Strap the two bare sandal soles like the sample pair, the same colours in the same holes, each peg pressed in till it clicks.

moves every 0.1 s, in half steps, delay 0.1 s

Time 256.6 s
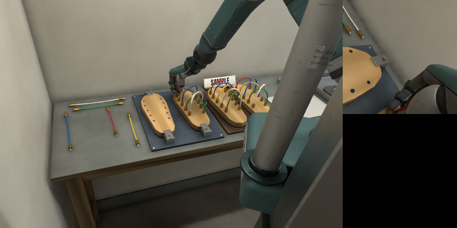C537 R513635465502600502439500579000t515539624i521558626m504549625e562511402

Rt500505499i500496499m500500499
hold
hold
hold
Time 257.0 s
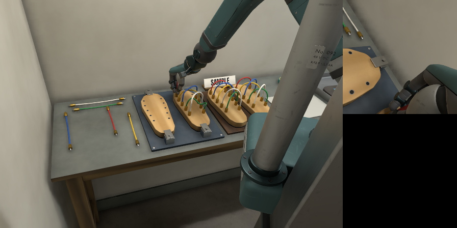C537 R513634465503600502439500579000t515541624i521555625m504549625e562510401

R497500501
R495498502t500499499i500502500m500504500
R487488495500498500500t500492500i500507500m500511500
R479474488500494500500t500488501i500510501m500515501
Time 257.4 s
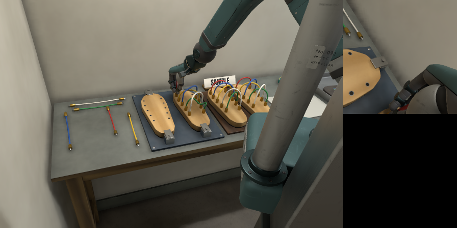C537 R513634465502600501439500579000t515540624i521556625m504551624e562510402

R474452484502494501500t500489501m500514501
R477436482503492499500t500494500
R484432492507486494500i500502500m500503500
R491442501511478489500
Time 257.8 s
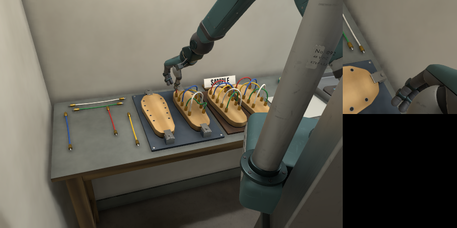C537 R508623462503600503435499576022t515529625i521565626m504566625e563505397

R495464507514474486500m500499500
R499484508517470485500
R500496511517470483500
R502498511519470484500
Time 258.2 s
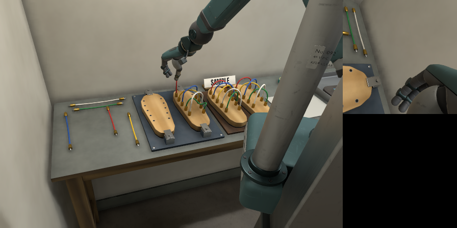C537 R507617464511598515421500561022t515529624i521565626m504565625e565501393

R503498510518472486500
R503496510519472484500
R503496510517470483500
R502496511517470483500
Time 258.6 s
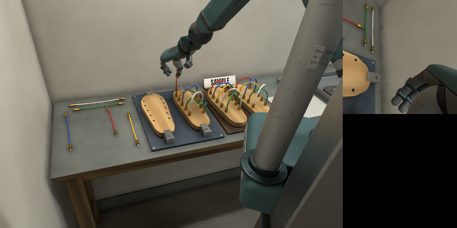C537 R508616467518594531410502544022t515529624i521565626m504565625e565501393

R502496511519472484500
R503498510519472484500
R503498510519472484500
R505498510519472484500
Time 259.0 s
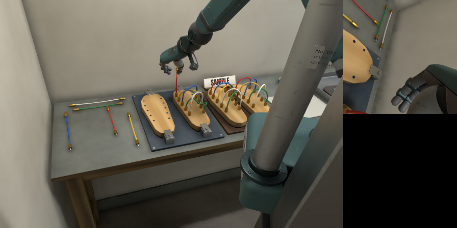C537 R509615470521586547404509525022t515529624i521565626m504565625e564502393

R504498512520472482500
R504498512520472482500
R504496512520474482500
R505498510520474482500
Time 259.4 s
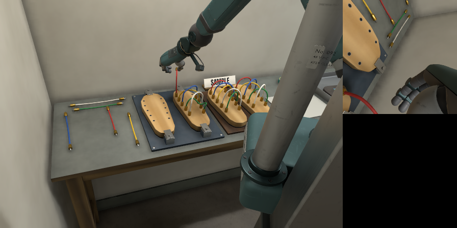C537 R509614473520576562402520507022t515529624i521565626m504565625e564502394

R506498511520474482500
R506498511520474482500
R506498513520474482500
R504498512520474482500
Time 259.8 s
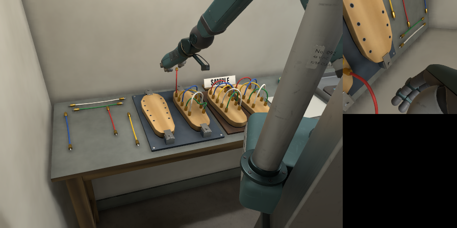C537 R510613476516563576406532493022t515529624i521565626m504565625e564502394

R506498513521474480500
R506498511521474480500
R506498511521476480500
R506498513520478482500
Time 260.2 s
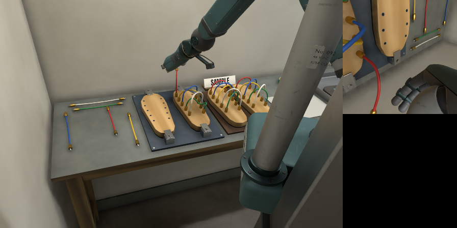C537 R511612478509550586414547482022t515529624i521565626m504565625e564503395

R505500508513486488500
hold
hold
hold
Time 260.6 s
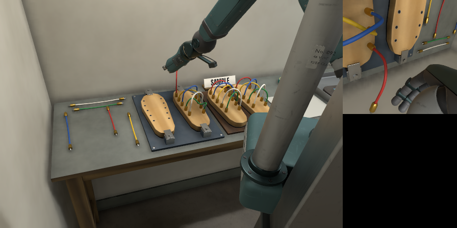C537 R511612480504542590419555478022t515529624i521565626m504565625e564503395

R499512504496494488500
R497526507493488478500
R500536511492488477500
R506540513494490483500
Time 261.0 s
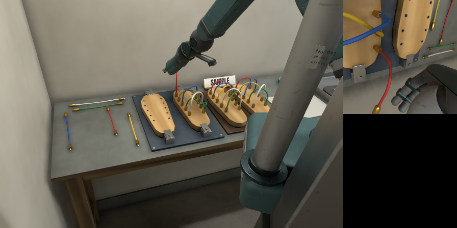C537 R511615481504545589426561472022t515529624i521565626m504565625e563505397

R510534512495496490500
R512526509
R509514505
R504504501
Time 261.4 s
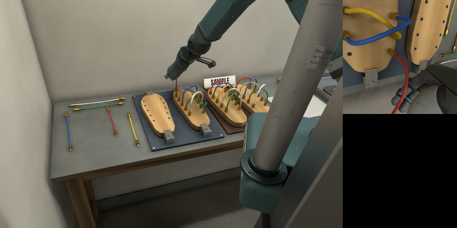C537 R513622483505547588431565469022t515529624i521565626m504565625e562509401

R500500500500500500500
hold
Rt500504500i500497500m500497500
Rt500503501i501497500m500496500
Rt500503500
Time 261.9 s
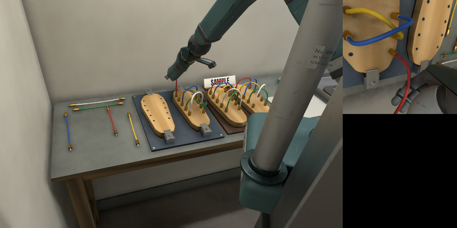C537 R513622483505547588431565469019t515530624i521564626m504564625e562510401

Rt500504500i500497500m500496499
Rt500506500i500497500m500495499
Ri500497500m500495499
Rt501506499i500496499m500496498
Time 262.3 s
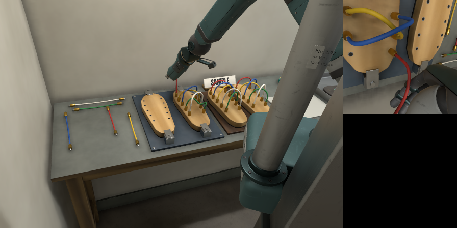C537 R513622483505547588431565469010t515535625i522561626m504558625e562510401

Rt501505499i499496499m500495498
Ri499496499
Ri499496499m500496499
Ri500496499m500496499
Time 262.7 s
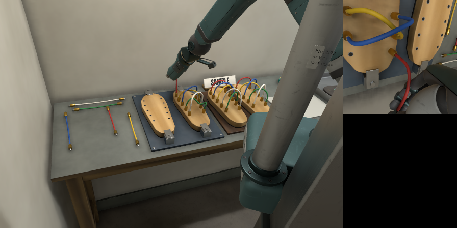C537 R513622483505547588431565469000t516540624i521556625m504553623e562510401

Ri500496499
Ri500496499
R503498499i500495499
R503492497498508506500
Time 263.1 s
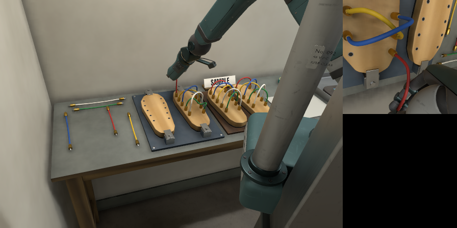C537 R513622483505547588431565469000t516540624i521554624m504550622e562510401

R504488495495516513500i499496498
R507490492493522519500i499497499
R508496490492526521500
R508498490491528522500
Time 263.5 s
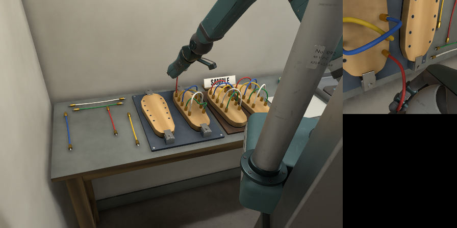C537 R514621482510551586422557476000t516539624i521553624m504550622e562508400

R509498488491528524500
R511498489491528524500
R511498489491528524500
R511498489491528524500
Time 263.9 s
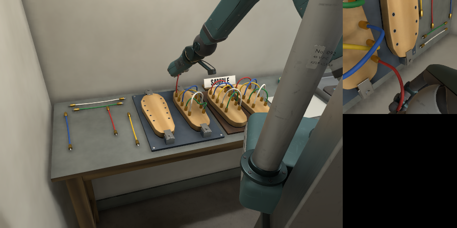C537 R516621479517559579410541489000t516539624i521553624m504550622e564506399

R510498491491526524500
R511498489491526524500
R511498489490526526500
R511500487490526526500
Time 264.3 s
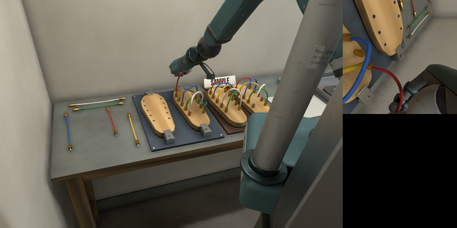C537 R519621477521567571403524505000t516539624i521553624m504550622e565505398

R511502487492526527500
R512502485492524527500
R512502485492524527500
R515502484492524527500
